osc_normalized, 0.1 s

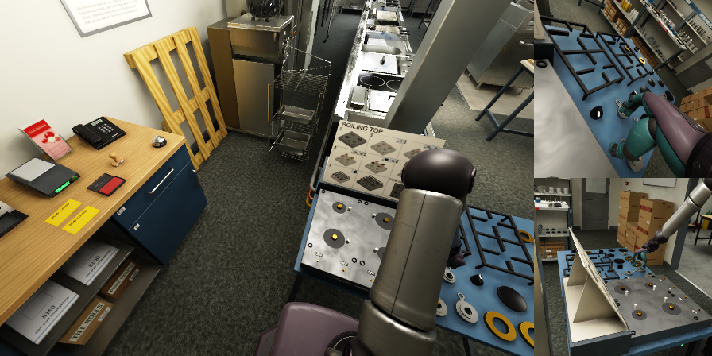R 497 -294 120, 0 0 -100, 44 -90 -1, 61, tips 15 9 124, 24 85 125, 7 85 125, -10 40 66, -21 39 59. Base. Camera 16 181 886, 62 23 -75, 35 -94 0

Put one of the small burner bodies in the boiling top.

[0.007, -0.136, -0.048, 0.000, 0.001, -0.035, -0.27, 0.000, 0.000, 0.000, 0.000, 0.000, 0.000, 0.000, 0.000, 0.000, 0.000, 0.000, 0.000, 0.000, 0.000, 0.000, 0.000, 0.000, 0.000]
